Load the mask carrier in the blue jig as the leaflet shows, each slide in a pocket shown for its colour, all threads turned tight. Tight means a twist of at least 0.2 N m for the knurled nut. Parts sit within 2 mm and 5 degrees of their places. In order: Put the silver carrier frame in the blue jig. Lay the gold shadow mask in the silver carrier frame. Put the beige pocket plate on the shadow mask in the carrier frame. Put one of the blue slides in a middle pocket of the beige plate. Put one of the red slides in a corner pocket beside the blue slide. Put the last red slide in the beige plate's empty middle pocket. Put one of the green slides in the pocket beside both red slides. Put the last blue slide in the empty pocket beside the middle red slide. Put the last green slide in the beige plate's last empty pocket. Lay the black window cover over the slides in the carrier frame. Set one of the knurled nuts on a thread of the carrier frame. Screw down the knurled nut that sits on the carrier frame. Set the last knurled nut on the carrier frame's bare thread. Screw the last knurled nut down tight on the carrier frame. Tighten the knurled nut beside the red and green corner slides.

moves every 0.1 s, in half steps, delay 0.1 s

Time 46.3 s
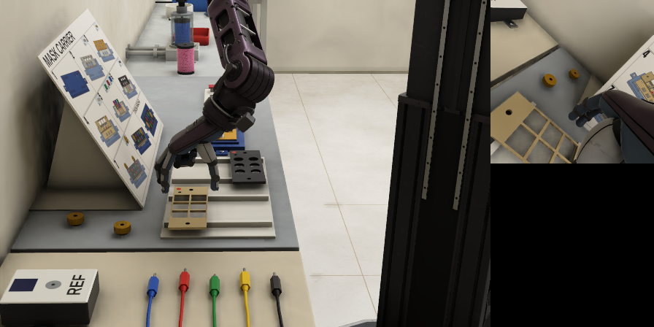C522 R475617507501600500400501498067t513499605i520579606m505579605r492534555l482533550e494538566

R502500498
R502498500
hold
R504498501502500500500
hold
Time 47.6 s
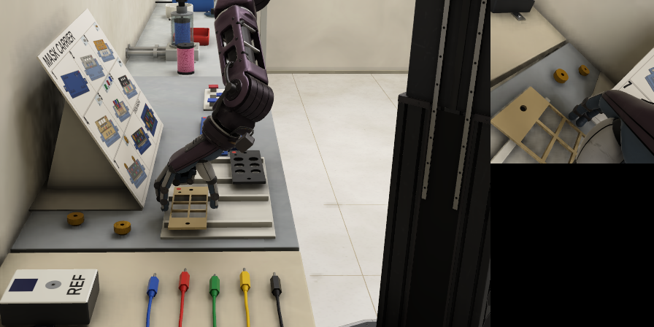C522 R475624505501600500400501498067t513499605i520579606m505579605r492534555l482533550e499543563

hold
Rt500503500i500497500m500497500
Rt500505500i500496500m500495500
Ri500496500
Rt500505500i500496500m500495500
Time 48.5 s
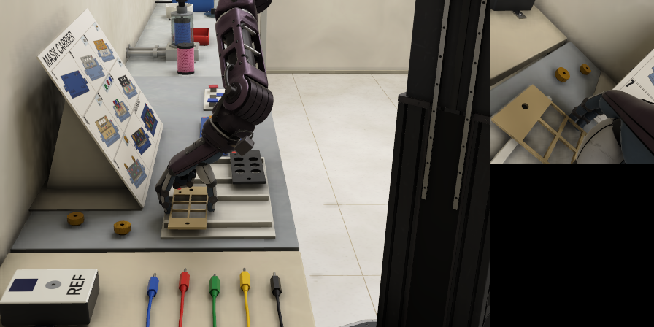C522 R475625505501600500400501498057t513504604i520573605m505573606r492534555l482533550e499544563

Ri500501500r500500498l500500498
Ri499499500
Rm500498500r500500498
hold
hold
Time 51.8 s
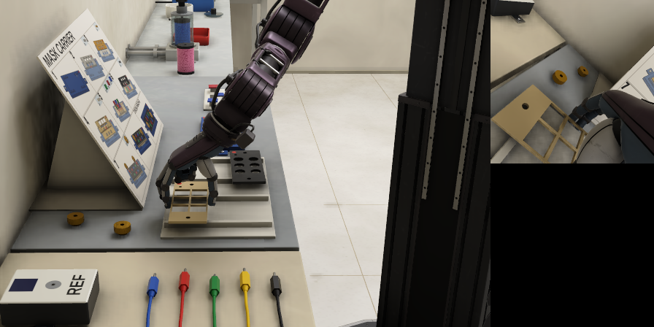C522 R476621506501600499400501498057t513505604i519574605m505574606r492534553l482533548e518568572

R506478534e575536499
R507480542e564528508
R509488573502500502500e567536533
R513496606e572542562
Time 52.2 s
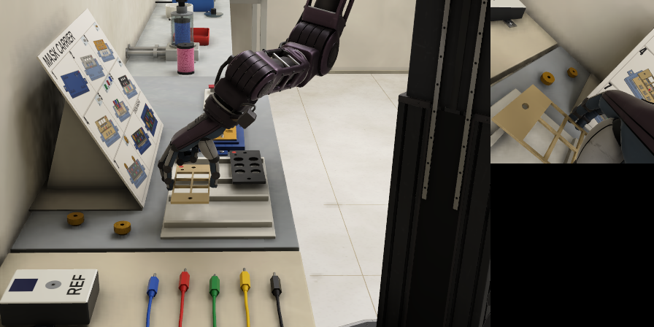C522 R477616511501600499400501498057t513505604i519574605m505574606r492534553l482533548e532575572

R516500625e567538579
R517500627e557528588
R517500627
R518500625
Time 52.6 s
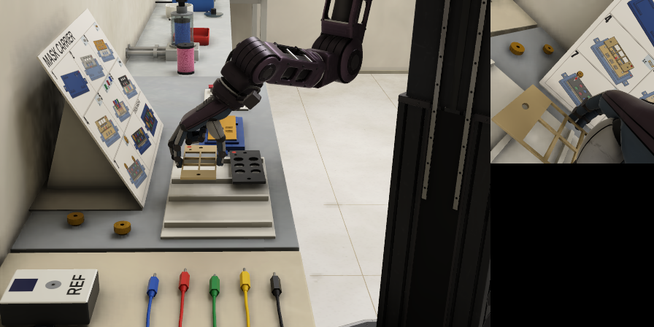C522 R479615534500600499400500497057t513505604i519574605m505574606r492534553l482533548e545583587

R518500625
R518500625
R516500623
R516500625e527476617
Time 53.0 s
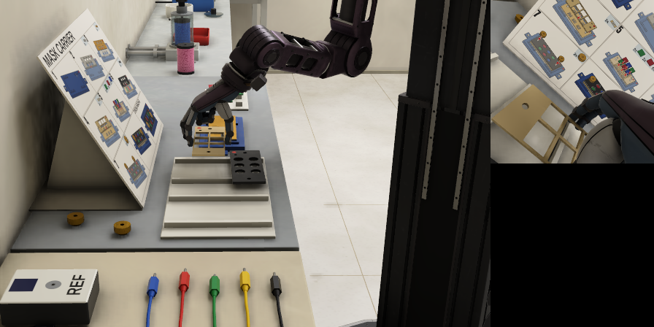C522 R482615560500600499400500497057t513505604i519574605m505574606r492534553l482533548e553584608

R516500623e525464620
R516500623
R514500612
R513500598
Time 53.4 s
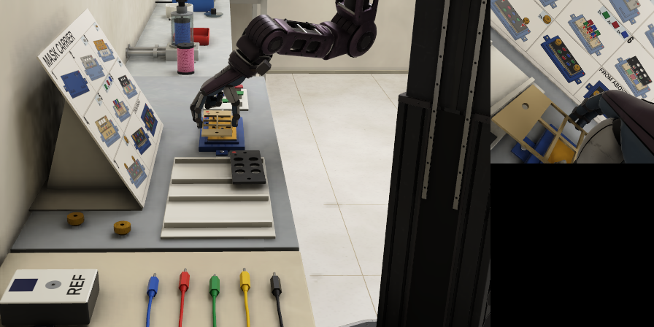C522 R485615586500600499400500497057t513505604i519574605m505574606r492534553l482533548e560577631

R510504569
R505510540502500500500
R501510514
R500504502
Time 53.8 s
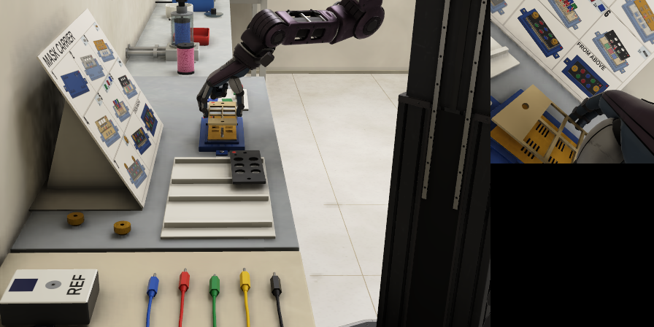C522 R487616601500600499400500497057t513505604i519574605m505574606r492534553l482533548e565571643

hold
hold
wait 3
R499500496
hold
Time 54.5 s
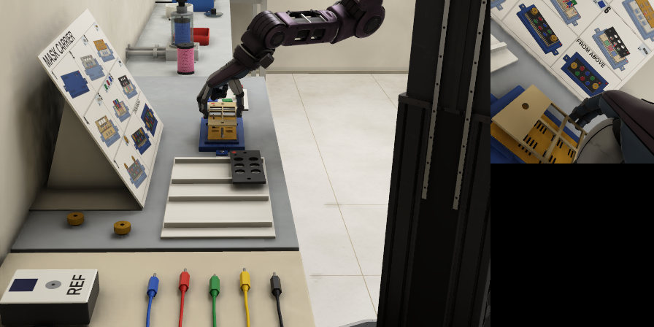C522 R487617602500600500400500497057t513505604i519574605m505574606r492534553l482533548e565571643

hold
R500500498
R500502498
R500504498
R500506498
R500506498
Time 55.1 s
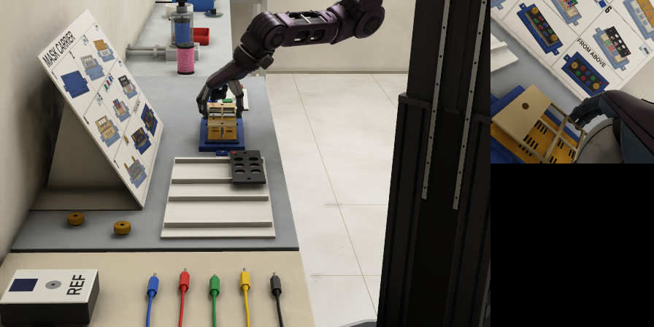C522 R487617602500600500400500497057t513505604i519574605m505574606r492534553l482533548e565571642

R501506496
R501506496
R500508498
R500508498
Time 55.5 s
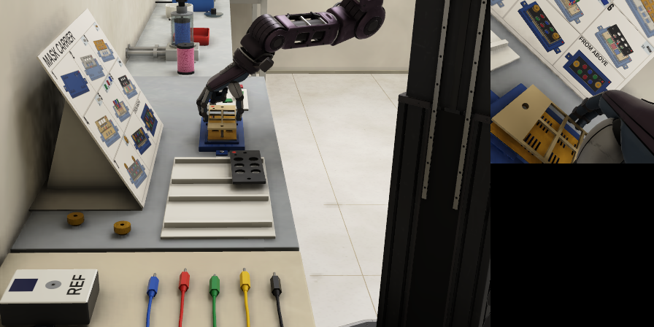C522 R487619602500600500400500497057t513505604i519574605m505574606r492534553l482533548e565571642

hold
hold
R500500498
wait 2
R500506498
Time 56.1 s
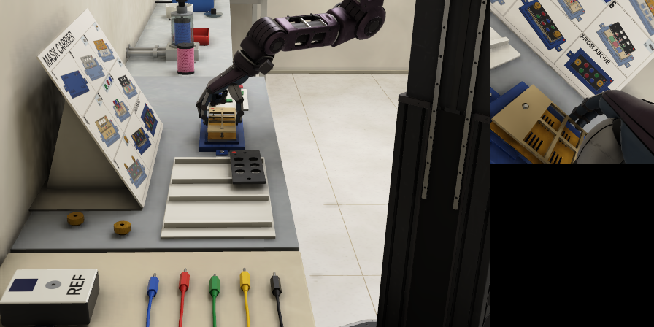C522 R487620602500600500400500497057t513505604i519574605m505574606r492534553l482533548e565571642

R500514498
R500518498
R500518498t500502500i501499500
Rt500501500i500499500m500499500
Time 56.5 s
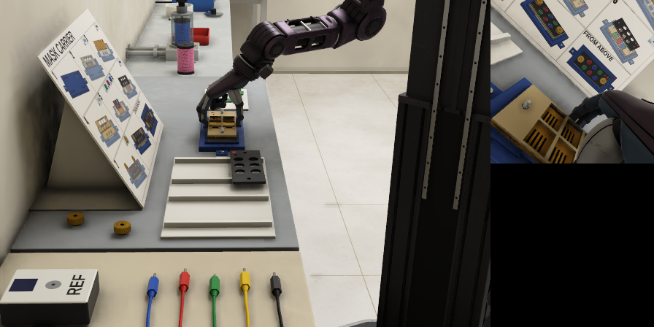C522 R487623602500600500400500497057t513505604i519574605m505574606r492534553l482533548e566572641

R500504498t500499500i500501500m500501500
Rt500497500i499504500m500504500
Rt500495500i500506500m500505500
Ri500504500
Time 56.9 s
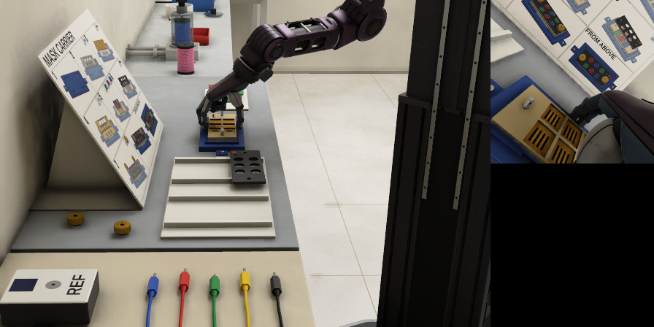C522 R487624602500600500400500497061t512503604i519577605m505576606r492534553l482533548e566572641

Rr500500501l500500501
Rm500501500r500500502
hold
Rr500500502l500500501
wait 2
R500478498
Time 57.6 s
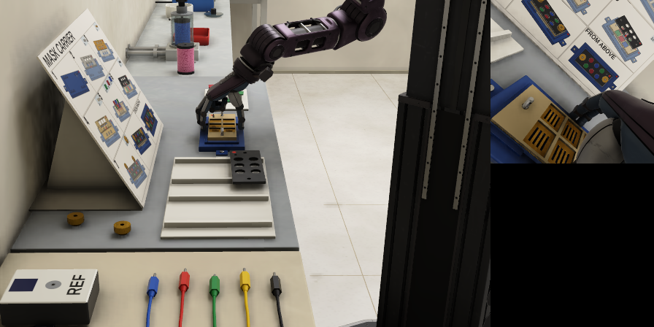C522 R487624602500600500400500497068t512499604i519579605m505579606r492534555l482533549e566572640

R500456498
R500448498
R501456496
R501474496
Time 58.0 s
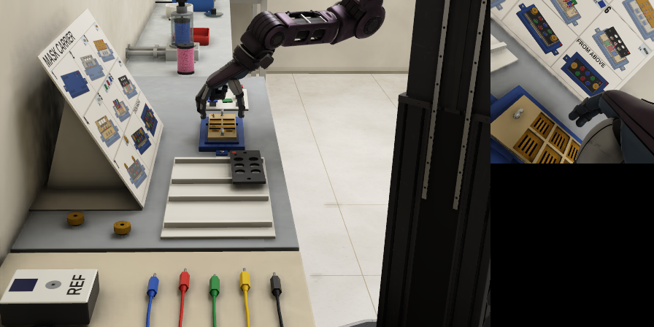C522 R487616602500600500400500497068t512499604i519579605m505579606r492534555l482533550e565571642

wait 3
Ri500501500
Rt500498500i498503500m500489498
Rt500494500i496506500m499469485
Rt500492499i494508498m500460466
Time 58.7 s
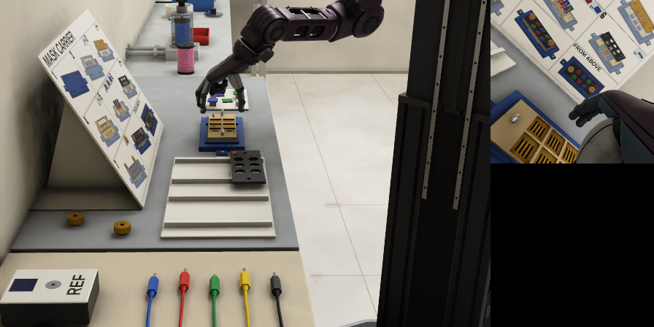C522 R487614602500600500400500497068t512499604i519581605m505577605r492534555l482533550e565571643

Rt500493499m501471462
Rm501487473
hold
Rm500499495
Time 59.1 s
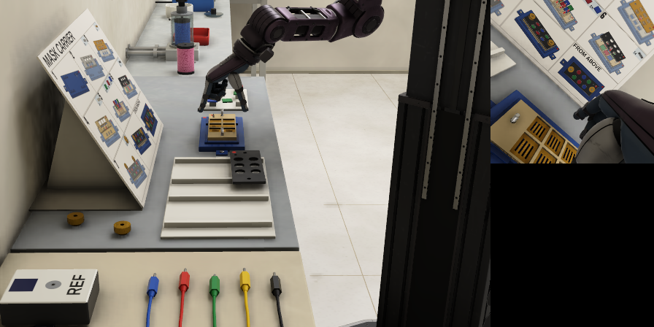C522 R487614602500600500400500497059t512490603i513586605m505538567r492534555l482533550e565571643

hold
R498500512t500508501i499493498
R495500538t500511497i499488491
R491500572500502500500t500512494i500488490
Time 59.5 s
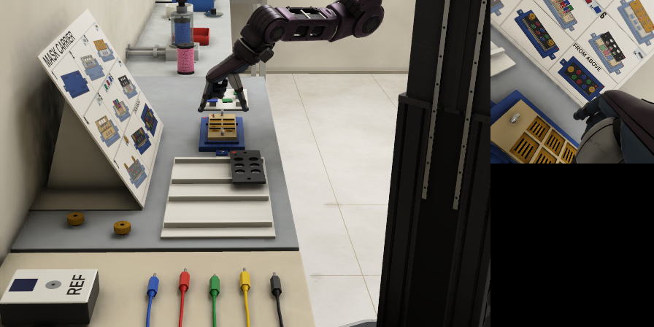C522 R487614602500600500400500497057t512491604i513585605m505537562r492534555l482533550e565570643

R488500599t500512488i500490488e507446562
R484502621500504500500t500512489i501491493e506436568
R482508633t501512492i501491496e503432564
R482516633500504500500t500501499i500501499e497438552
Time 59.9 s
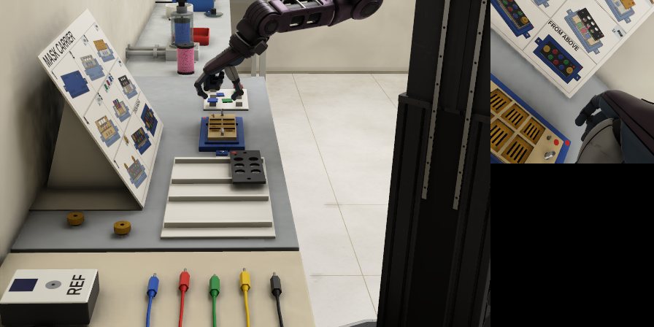C522 R484614621500600500400500499031t513508594i513568593m505537562r492534555l482533550e566560655

R484522619500504502500t500501499i500497499m500500499r500500499l501500499e491448541
R487524595t500501499i500499500m500500501r500499500l501500500e484462530
R492518568502502500500t500504498i500496499m500500499r500500499e484474519
R495510540i500498500m500500498r500500499l500500499e488484512
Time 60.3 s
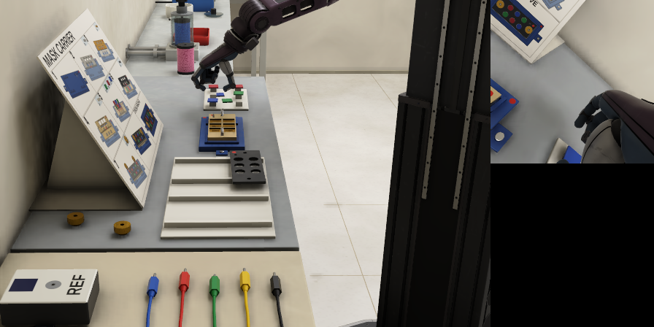C522 R481618646500600499400500501025t513512591i513564591m505537562r492534555l482533549e564549664

Rr500501498e493494505
Rm500500498
R501500496t501501500m500500502r500500502l500500502
Ri500498500m500500502r500500501l500500501
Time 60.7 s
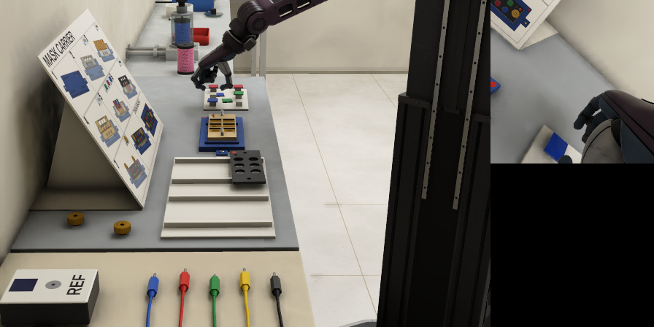C522 R480620652500600500400500501021t513516590i514562591m505537560r492534553l482533548e563547665

R500502498i500501500r500500502l500500502
R501512496i500501500m500500501
R501524496
R501528496
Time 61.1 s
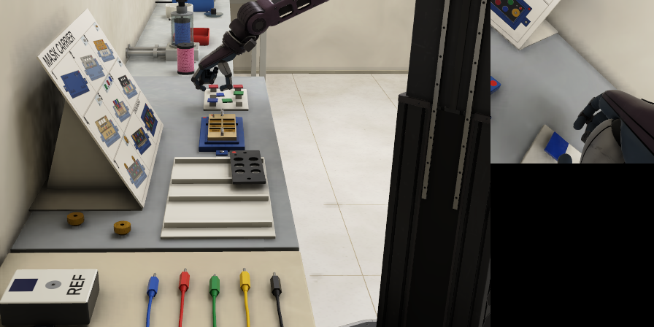C522 R480621652500600500400500501020t514516590i514562591m505537562r492534555l482533550e563548665

R501522496
R501516496
R502512498t500505500i500495500
hold
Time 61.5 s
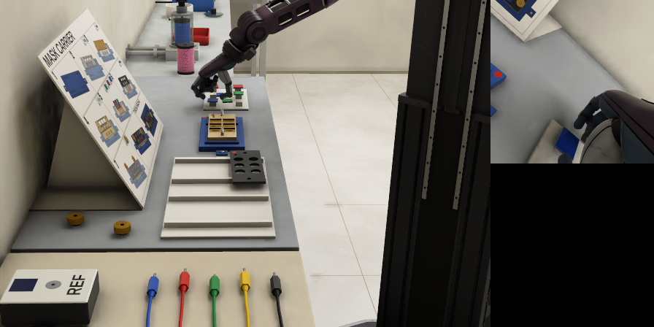C522 R480626651500600500400500501020t514516590i514562591m505537562r492534556l482533550e562551663

hold
R499500496i500495500
Rt500501500
Rt500502500i500495500
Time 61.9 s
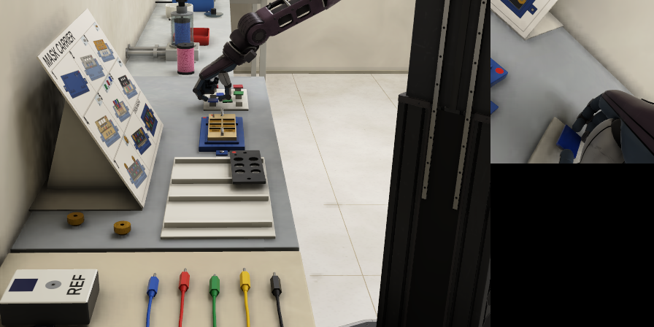C522 R480626652500600500400500501013t514521590i514557591m505537562r492534556l482533550e562551663

Rt500499500i500499500l500500499
Rt500501499i500498498m500500498r500500498l500500498
Rm500500497l501500498
Rt501504499i501496499r500500497l501500498
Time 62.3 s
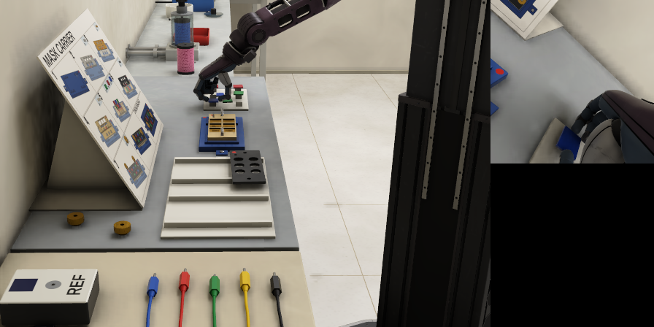C522 R480626651500600500400500501012t514521590i514555592m505537562r492534555l482533550e562551663

Rm500500497l501500498
Rm500500497r500500498l500500498
R500500498r500500498l500500498
Rm500500498r500500498
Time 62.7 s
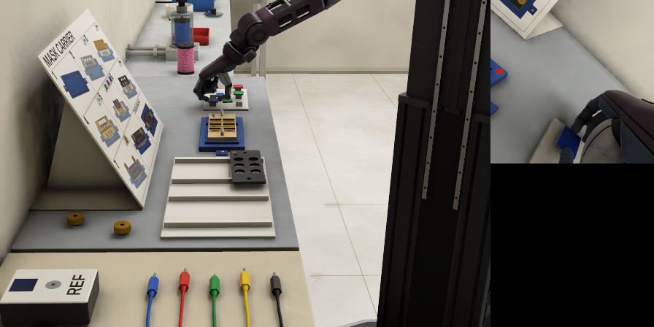C522 R480626651500600500400500501011t515522590i515555592m505537558r492534552l482533547e562551663

R501492496
R501476496
R502464480500498502500
R505464450497496506500
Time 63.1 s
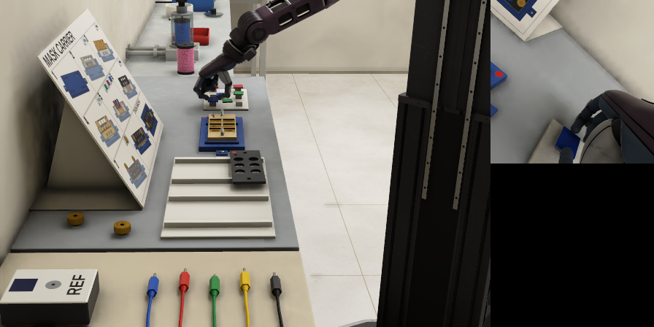C522 R480624651500600500400500501011t515522590i515555592m505537556r492534551l482533546e562550663

R507468416494492509500r500501499l500501499
R508472390494490513500
R508478379494490511500
R506486377494492509500
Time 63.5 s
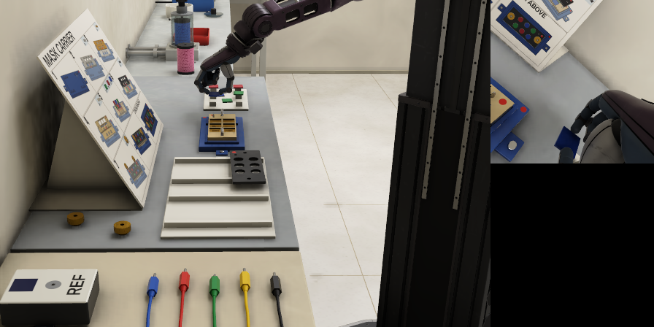C522 R481618637494600497400494497011t515522590i515555592m505537556r492535550l482534545e568554660

R505494381
R507500385
R506508399500498500500
R504520421
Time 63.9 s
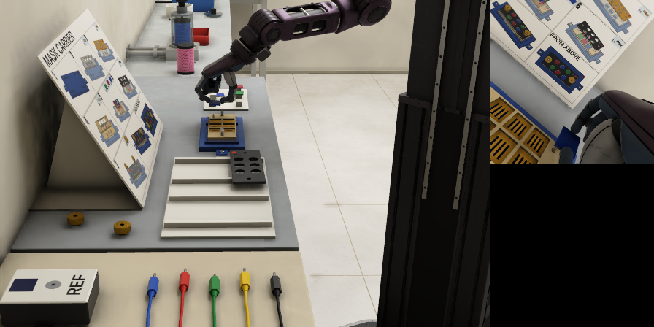C522 R483616613490599494401490494011t515522590i515555592m505537556r492535550l482534545e570567647

R503528452
R502532478
R501526494
R500514500
